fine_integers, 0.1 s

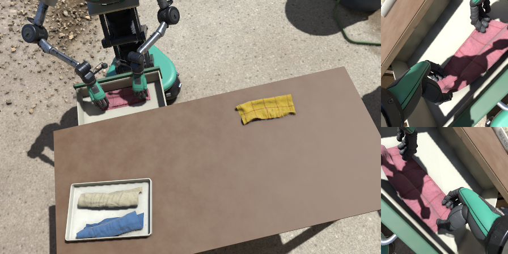R 492 -157 709, -20 -5 -98, 94 26 -21, 44, tips 15 17 125, 21 76 126, 4 76 125, -12 77 122, -28 79 109. L 491 46 708, -21 6 -98, -94 28 21, 44, tips 15 -17 124, 21 -76 125, 4 -76 125, -12 -77 122, -28 -79 109. Base. Camera 1448 234 2154, -42 2 -91, 20 98 -7
49158,-15667,70859,-18123,-23876,2430,4432,1514,1694,12455,2141,7645,12566,385,7608,12538,-1218,7693,12161,-2777,7899,10887,49085,4608,70780,17978,-24010,-2590,4408,1486,-1725,12408,2128,-7639,12540,406,-7629,12495,-1207,-7705,12153,-2786,-7867,10949,0,0,0

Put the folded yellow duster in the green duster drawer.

49172,-15674,70919,-18123,-23876,2430,4412,1526,1669,12403,2136,7587,12535,390,7598,12542,-1215,7700,12157,-2740,7919,10897,49109,4592,70845,17975,-24015,-2584,4408,1490,-1659,12458,2120,-7554,12520,410,-7650,12484,-1203,-7711,12149,-2781,-7887,10948,-9,5,1
